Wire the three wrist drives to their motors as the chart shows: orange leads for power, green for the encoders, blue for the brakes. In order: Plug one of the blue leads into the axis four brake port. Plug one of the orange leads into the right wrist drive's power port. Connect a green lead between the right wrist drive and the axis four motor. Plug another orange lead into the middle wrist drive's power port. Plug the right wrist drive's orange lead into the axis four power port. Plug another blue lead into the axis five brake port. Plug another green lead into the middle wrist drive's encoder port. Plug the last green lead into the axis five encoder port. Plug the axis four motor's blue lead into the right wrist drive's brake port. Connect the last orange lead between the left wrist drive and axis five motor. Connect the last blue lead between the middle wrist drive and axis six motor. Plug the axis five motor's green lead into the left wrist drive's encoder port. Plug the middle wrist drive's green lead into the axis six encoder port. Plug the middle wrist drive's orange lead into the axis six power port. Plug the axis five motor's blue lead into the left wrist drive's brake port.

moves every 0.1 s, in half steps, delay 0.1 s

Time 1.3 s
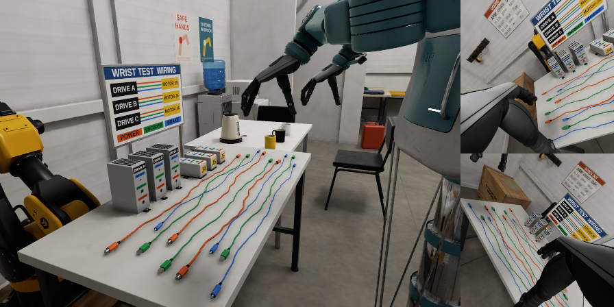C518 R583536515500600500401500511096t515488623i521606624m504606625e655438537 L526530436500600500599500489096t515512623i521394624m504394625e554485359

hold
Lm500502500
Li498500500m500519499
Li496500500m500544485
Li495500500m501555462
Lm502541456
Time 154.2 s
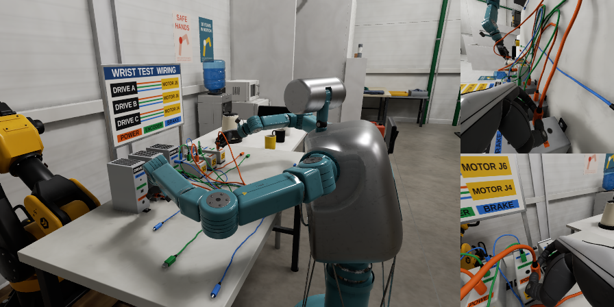C518 R483602605432565467456500590005t518532607i519560609m506544563e594573625 L429616492441576526460501408005t516467606i518439609m506455562e492588407

R464506506503500495500 L488542506500496502500
R455506508505500495500 L484548507500494502500
R453510508503500495500 L480536508
R457514507503500495500 L475518511
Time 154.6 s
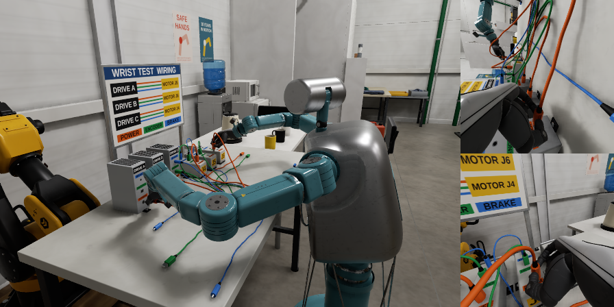C518 R475603606434568468456499590005t518532607i519560609m506544563e586572623 L426624493440576524463500407005t516467606i518439609m506455562e492591410

R470518504 L479504510500498500500
R487522503 L487500505
R498520502 L491498504
R500514500 L491498504
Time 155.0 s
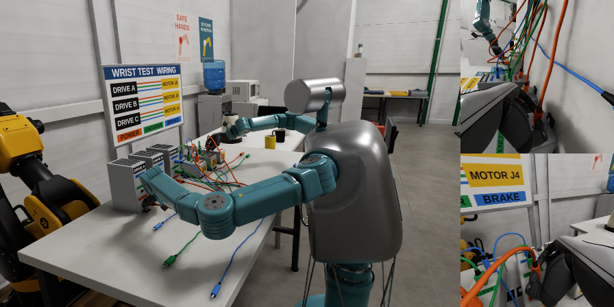C518 R470607607435570469456499590005t518532607i519560609m506544563e582574621 L422625495440576523464500407005t516467606i518439609m506455562e490592413

R500510500
R500510500
R500510500
hold
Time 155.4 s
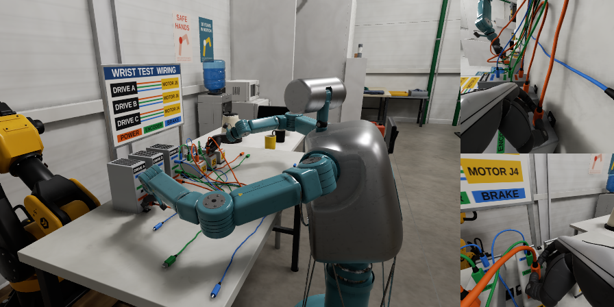C518 R470609607435569469456499590005t518532607i519560609m506544563e582575621 L422625495439576523463499407005t517468607i518440609m506455562e490592414

hold
hold
hold
R500516500t503525483i505476482 L487500501500504500500t503476485i506525480
R500524498502500498500t503528481i506474480m500501500e498502500 L479500501500506500500t504474483i507527477
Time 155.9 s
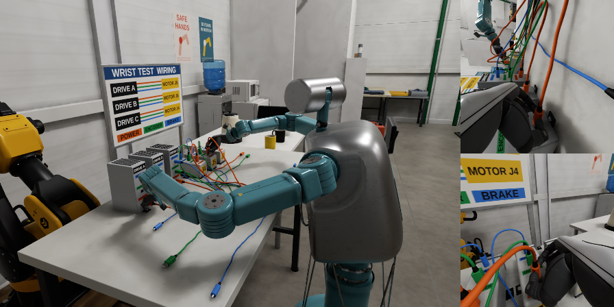C518 R470610607435569469456498590005t519532607i519560608m506544563e582575621 L421625495440576525462500408005t517468607i518440609m506455562e490592414

R500530498502500498500t503529479i506473479 L475500503500506500500t504473482
R499532496502500498500 L475498503500504500500
R499536496503500497500 L473500502500504502500
R499540496 L469500499t502472481i506527480
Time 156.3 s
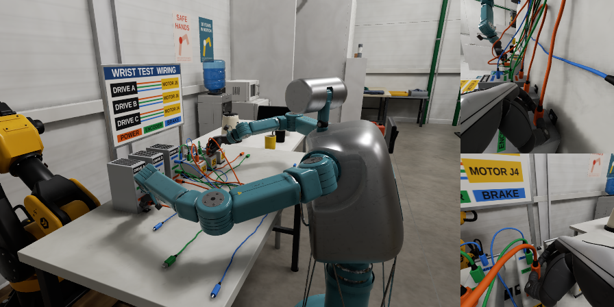C518 R470611607434569471456495590005t521532607i518560608m506545563e582575621 L419625496441576527458499409005t520468607i518440608m506455562e489592418

L476502499500500500500
L478500497
hold
hold
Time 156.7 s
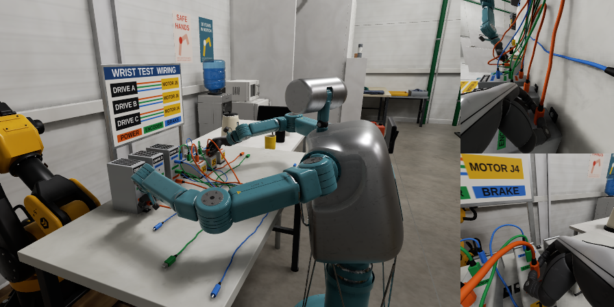C518 R470612607434569471456495590004t522533607i518560609m506545563e582576621 L419625496442577527457499410005t521468607i519440608m506455562e488592419

hold
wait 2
R500508498 L493500496
R502494498 L505500497502494502500
R502492498 L507500497
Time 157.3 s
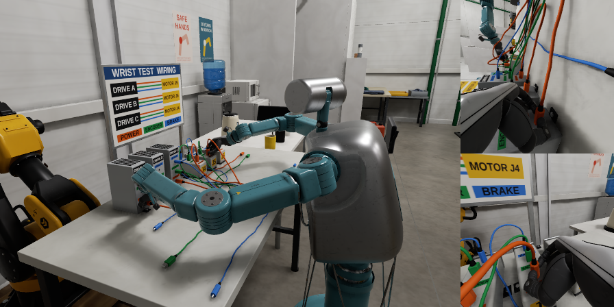C518 R470612607435570471456496590004t522533607i518560609m506545563e582575622 L419625496440576527458499409005t521468608i518440608m506455562e489592417

R502492498
Ri507472477 Lt501472479i506526479
hold
hold
R502498498t500516491i504483490 L500500498t500484491i503515491
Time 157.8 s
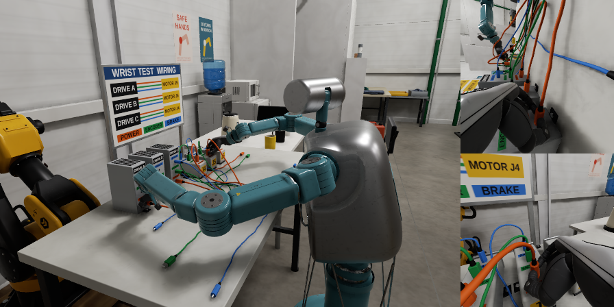C518 R470612607435571471456497590004t521533607i518560609m506545563e582575622 L419625496440576527459499409005t520468608i518440609m506455562e489592417

R502500498t501500500i500499500 L498500500t500501500i500501500
R502502498t500499500i500501500 L496500501i500499500
Rt500498500i500502500 Lt500502500i500498500
R506504501t500498499i500502499 L498496500t500502500i500498500e498490500
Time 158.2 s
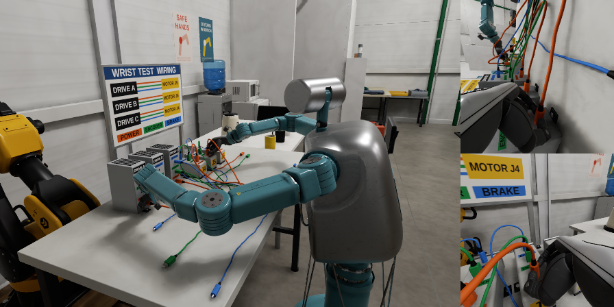C518 R471612607435570471456496590006t521532608i518562610m506545563e582575622 L419624496440576527459499409007t521469608i518439609m506455562e489592417

R513500505t500497499i500502499 L502488498t500503500i500497500
R524486512t498495500i499505499m500499504 L512476494t498505499i499495499m500501504
R533468516t497497500i499504499m500500506 L523468489500498498500t498502499m500502507
R548448523i500502499m500500506 L536456477500492500500t498500499m500501508
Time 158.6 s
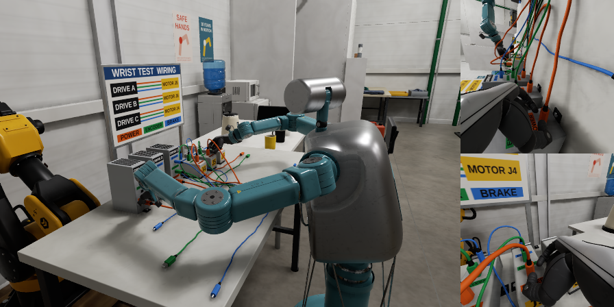C518 R475609609435570471456496590012t520528607i517567609m506545566e587574623 L421620495440576526459500409013t519474607i517434608m506456566e490589414

R561430528m500500506e565468512 L542448466500484500500m500500506
R565418529t499500500m500499505 L537454461500476502500t499499500m500500505
R560414526500500498500m500499504 L526468459500470502500
R551420522508496490500 L517480459500468500500t499500500
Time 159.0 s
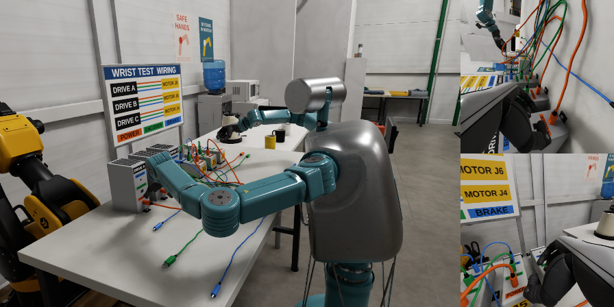C518 R488593615435570471456496590012t518528607i517567608m506544573e600569625 L428611487436575516475499403012t518472607i517433608m506457573e495584403

R541428519516492483500i500499500 L512482456500468500500
R531450515521488478500 L510484453500468502500i500501500
R524474513524488475500 L507488452500468502500
R521490515526488473500 L502492453500468500500
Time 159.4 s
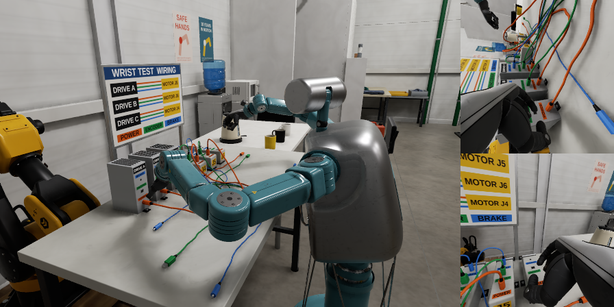C518 R496582618448582478449491585012t518528607i517566608m506544574e603564625 L430608477433574500498498400012t517472607i517434608m506457574e499582395

R521498515528488476500 L499494451500468500500
R521506515526488475500 L497494450500468502500
R521514517526488475500e497486495 L495496448498468502500
R522522519526488475500 L493498449498468502500
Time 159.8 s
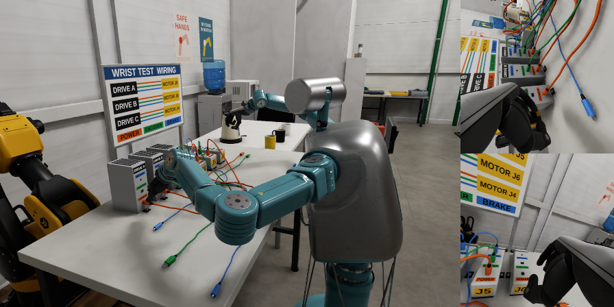C518 R501584623468594493438484577012t518528607i517566608m506544574e602561624 L430606464435574482524498403012t517472607i517434608m506457574e503581390

R524526520526488475500 L493498449500468502500
R526528520526488473500 L493498449500468502500
R524530520526488473500 L491498447500468502500
R522532519526488475500 L491498449500468502500e508492492
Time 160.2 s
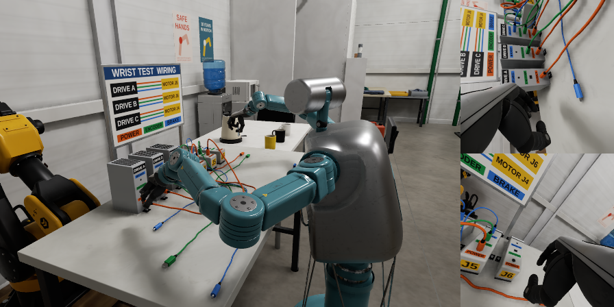C518 R507589627483598507430483569012t518528607i517566608m506544574e602561624 L428606454439573470543498410012t517472607i517434608m506457574e506581388

R521534517526488475500 L491500449498466502500
R521534517526488475500 L493502449498466502500
R519536515526488475500 L493506449500468502500
R517538514526488475500 L492508451500468502500
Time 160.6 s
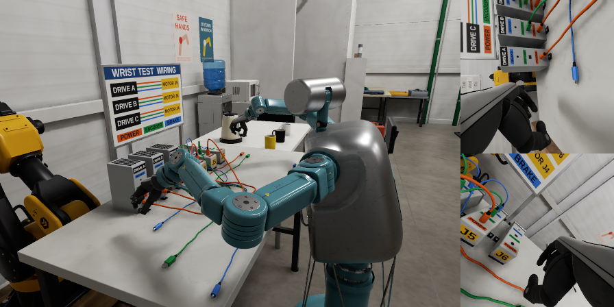C518 R512597631499597525421484559012t518528607i517566608m506544574e602562624 L427606443447572455563498422012t517472607i517434608m506457574e507580386

R517540514526488475500 L492510453500468502500
R516540512526488475500e492500500 L494514456500468502500
R514540511526488475500e490496500 L494518456498468502500
R512540509526488475500 L494524456498468502500
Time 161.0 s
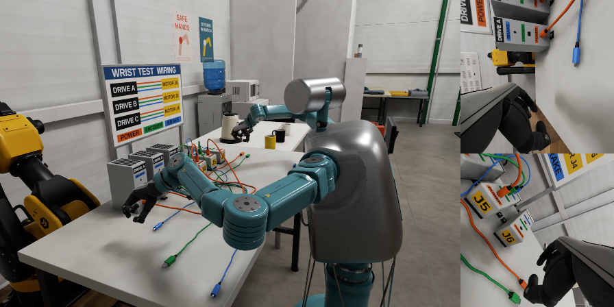C518 R516605635513589543414489549012t518528607i517566608m506544574e600563624 L426609433458571444579499439012t517472607i517434608m506457574e507581386

R512544509524488475500 L493530457500468502500
R512550509524488475500 L491536457500468502500
R514554511526488475500 L492540453500470500500
R514556511521490480500 L493538457500478500500
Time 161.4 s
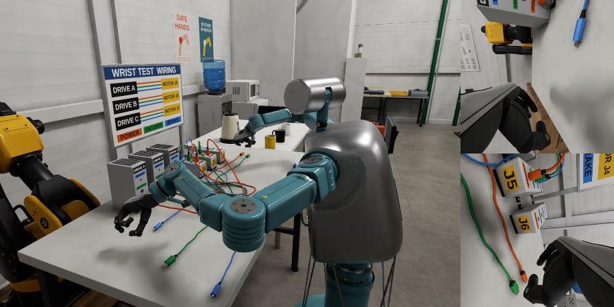C518 R519614637524576560408497540012t518528607i517566608m506544574e597565624 L425616423471571436591500459012t517472607i517434608m506457574e506583387

R512550509513494487500 L496530464500486502500
R509530506 L499518479
R503512503502498498500 L500506492500498500500
hold
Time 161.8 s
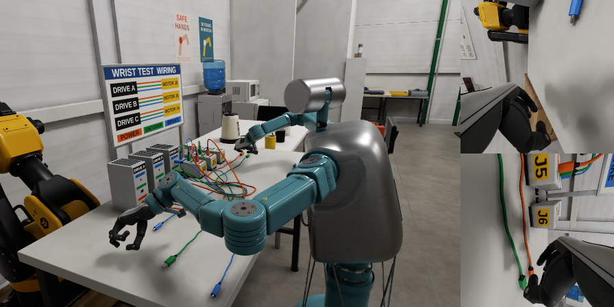C518 R520621639526571566407500537012t518528607i517566608m506544574e596568625 L425620418475570434594500465012t517472607i517434608m506457574e507584387

hold
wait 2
B499500500
B493500500
L500500500 B482500500
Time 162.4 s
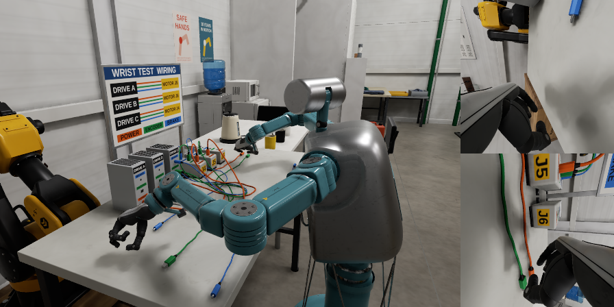C518 R521621639526571566407500537012t518528607i517566608m506544574e597568624 L425621418475570434594500465012t517472607i517434608m506457574e508584386

B470500500
B459500500
R502498498 B449500500
B442500500
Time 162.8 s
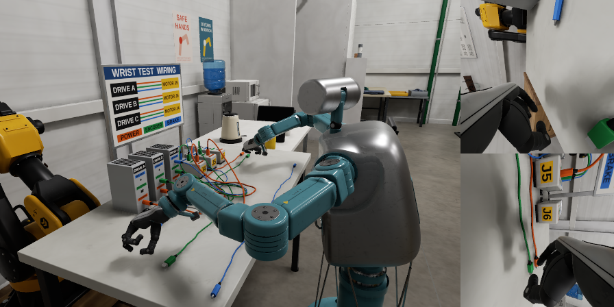C518 R537621632526571566407500537012t518528607i517566608m506544574e613568617 L441621411475570434594500465012t517472607i517434608m506457574e523584379

B438500499
B437500499
B438500500
B441500500
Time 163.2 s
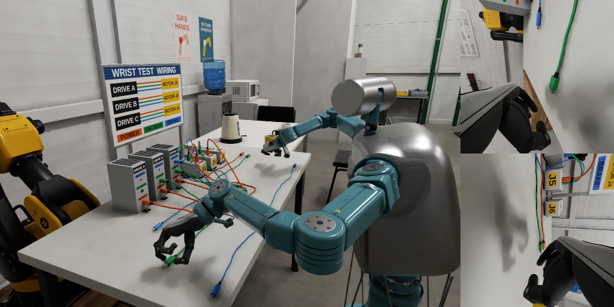C518 R562621621526571566407500537012t518528607i517566608m506544574e638568606 L466620400475570434593500464012t517472607i517434608m506457574e548584368

B446500500
B454500500
B464500500
B475500500
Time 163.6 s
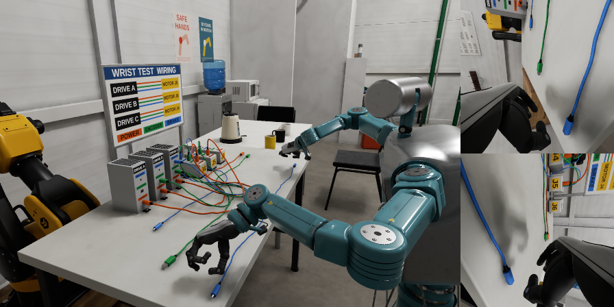C518 R582621612526571566407500537012t518528607i517566608m506544574e657568598 L485620391474570434593500464012t517472607i517434608m506457574e568584360

B488500500
hold
hold
hold
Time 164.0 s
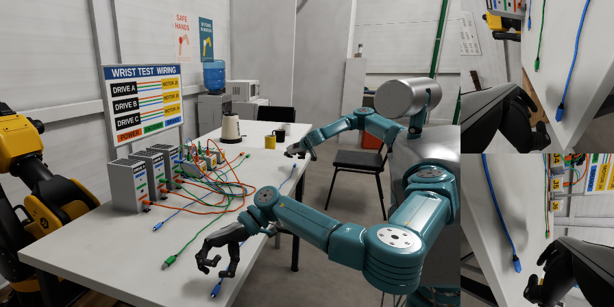C518 R584621611526571566407500537012t518528607i517566608m506544574e660568597 L488621391475570434593500464012t517472607i517434608m506457574e570584359

hold
hold
hold
R500520498 L505520497
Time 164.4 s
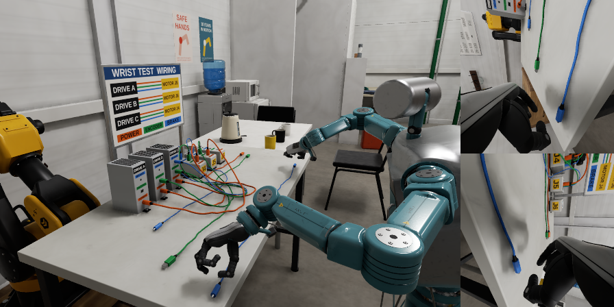C518 R584621611526571566407500537012t518528607i517566608m506544574e660568597 L488620390475570434593500464012t517472607i517434608m506457574e570584359

R501540496500498500500 L509540496500498500500
R500552498 L507554495
R500548498500498500500 L505550497
R500534500 L502538498
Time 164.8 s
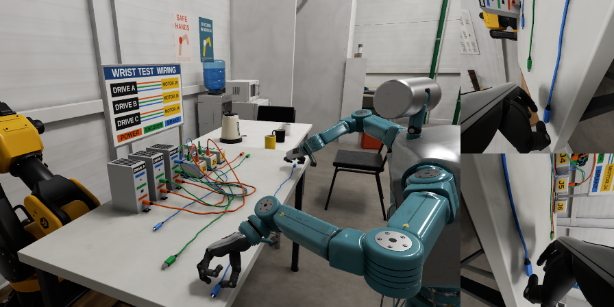C518 R584630611526571566407500536012t518528607i517566608m506544574e659571597 L489630390475570433594500465012t517472607i517434608m506457574e571586358

R500520500 L500522500
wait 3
L500502500t501500500
Rt501500500
hold
Ri500500499
hold
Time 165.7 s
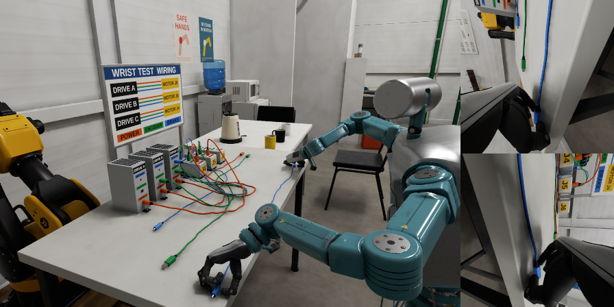C518 R584632610525571566407500536011t517528606i517566607m506544574e658572597 L489632390475570434594500465012t517472606i517434608m506457574e571587358

hold
Rt501505500i500496500 Lt501495500i501505500
hold
Ri500496500 Li501505500
Ri501496500 Li500505500
Ri501496500 Li500505500
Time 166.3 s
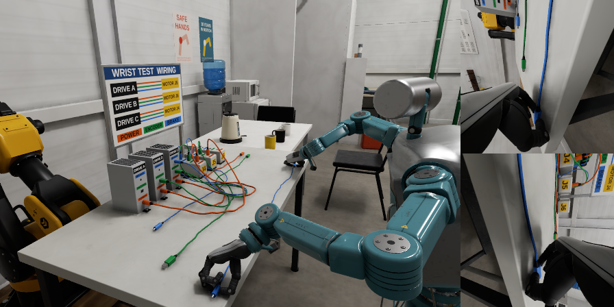C518 R584632610525571566407500536005t517532606i518562607m506544574e658572597 L489632390475571434594500465005t517467606i518439608m506457574e571587358

Rt500501500i500496500 Lt500498500i500505500
Rt500502500i500496500 Lt500499499i500503498
Rt501501500i500500501 Lt501492496i502508495m500500498
Rt501505497i501495497m500500499 Lt502486492i503514491m500500497
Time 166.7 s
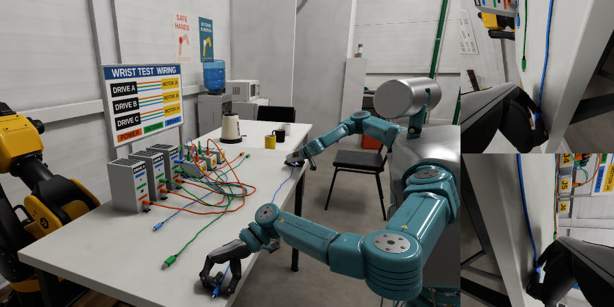C518 R584632610525571566407499536003t517533606i518559608m506544574e658572597 L489632390475571434594500465003t517467606i518442607m506457573e571587358

Rt502512493i502489493m500500497 Lt502484491i503515490m500500497
Rt502516491i503484490 Lt502483491i503517490m500500497
Rm500500497 Lm500500497
Rt502517491i503483490m500500497 Lm500500497
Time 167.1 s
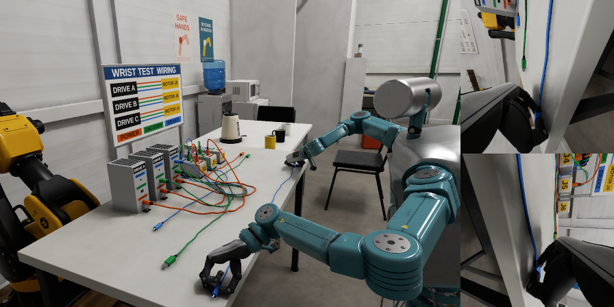C518 R584632611525571566407499536001t518535605i519559607m506544571e658572597 L489632390475571434594500465002t518466606i519442608m506457569e571587358

Rm500500497 Lt502483490m500500497
Ri502483490m500500497
Lm500500497
Rm500500497
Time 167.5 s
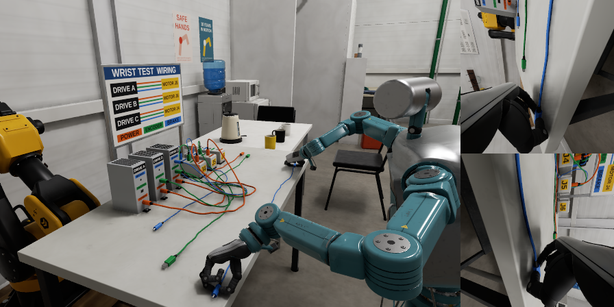C518 R584632610525571566407499536001t517535606i519559608m506544567e658572597 L489632390475571434594500465002t518466606i519442608m506457566e571587358

R502502500 L500500500
R502484502498500500500m500500497 L500484500m500499498
R502462502495502503500 L500464500500504498500
R502444498488506510500t502515491i503485490m500501498e522478501 L504442501500516500500t502486492i503514491
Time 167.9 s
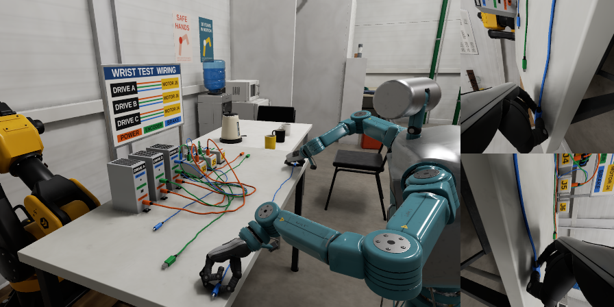C518 R584629611525572565407499536001t517534606i519559608m506544564e660571597 L489629390475571434593500464002t518466606i519442608m506456563e571586358

R505438495482508516500t502511494i502488493m500501498e531476501 L509436504500526498500t501490495i501511494m500499498
R506440493477510521500t501507496i501492495 L510436510500532498500t501492496i502509495m500499499
R506442491474512523500 L509440516500534498500
R507444489474512523500 L501442521500534498500
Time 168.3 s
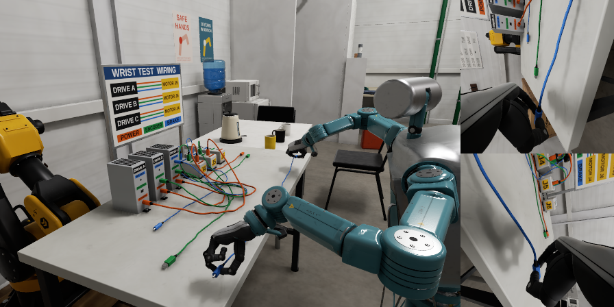C518 R585617609518584551410493543002t518534606i518559608m506545562e667568597 L491616392462571441584499445003t518466607i518442608m506455562e577581353

R508444490477512521500 L499442524502532498500t501491495
R508444490477510521500 L508442520502532498500t501489494i502511494
R508446490477510521500 L520446513500532498500t501490494i502510494
R507454489480510518500 L532456505500526498500t500492496i502508496
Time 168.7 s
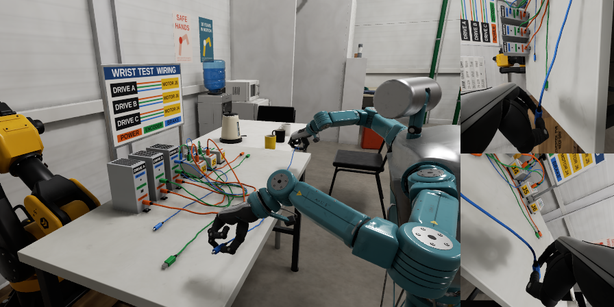C518 R586605606507593535416487552002t518534606i518559608m506545562e674567597 L492604397450572452568498427003t518466606i518442608m506455562e580578350

R504466493485508513500 L535468500500516498500
R501480496 L523484497500508500500
Li501509495
hold
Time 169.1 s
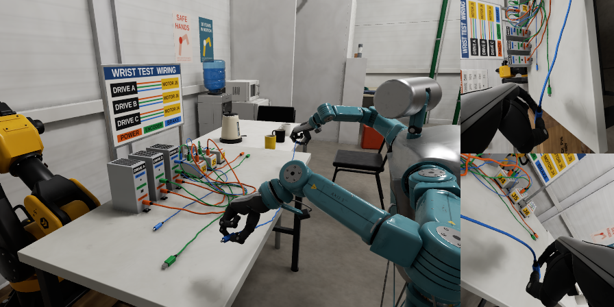C518 R587600604502596528418486556002t518534606i518559608m506545562e676567597 L497599397447572456562498422003t518466606i519442608m506455562e585577347

hold
hold
hold
hold
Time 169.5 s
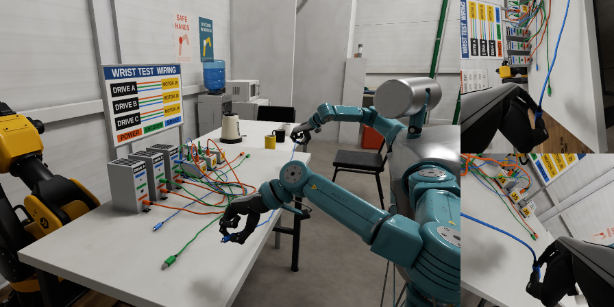C518 R587601604503596529418486556002t518534606i518559608m506545562e676567597 L497600397447572456562498422003t518466606i519442608m506455562e585577347

L498500500
L498500502
R500500502
hold
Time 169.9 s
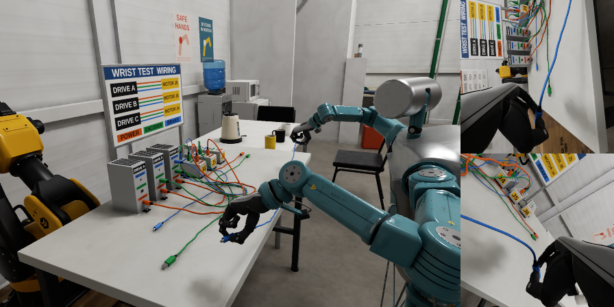C518 R587601604503596529418486556002t518534606i518559608m506545562e676567597 L496600397447572456562498422003t518466606i519442608m506455562e584577348

hold
hold
hold
hold
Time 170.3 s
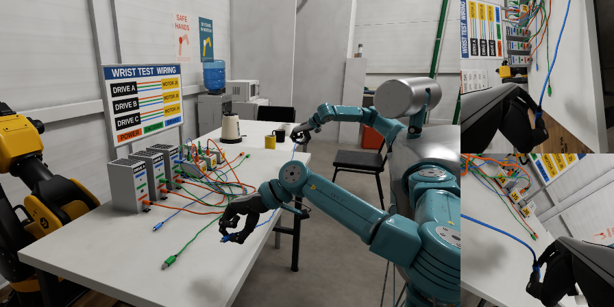C518 R587601605503596529418486556002t518534606i518559608m506545562e676567597 L496600397447572456563498422003t518466606i519442608m506455562e584577348

hold
B503500500
B512500500
R498502500 L498502500 B524500500
B537500500
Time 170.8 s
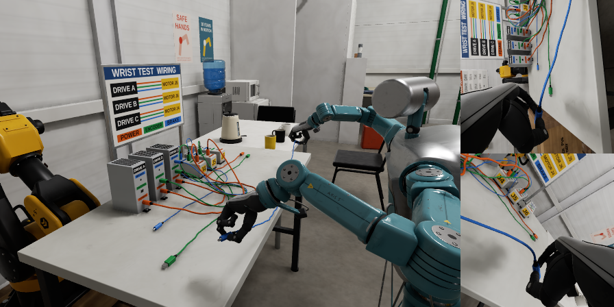C518 R582600606502596529418485556002t518534606i518559608m506545562e671567599 L492599399447572456562499422003t518466606i519442608m506455562e580577350

B547500500
B555500500
B560501500
B563501500
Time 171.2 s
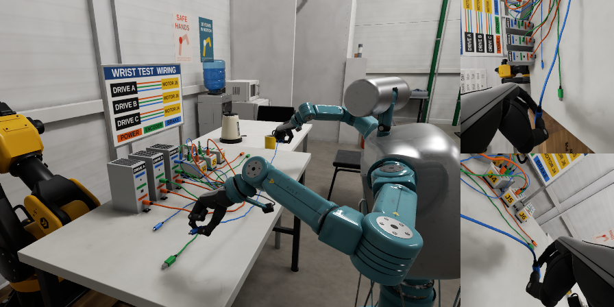C518 R561601616503596529418486556002t518534606i518559608m506545562e650567609 L471600408447572456563498422003t518466606i519442608m506455562e558577359

B563500500
B560500499
B555500499
B548500500
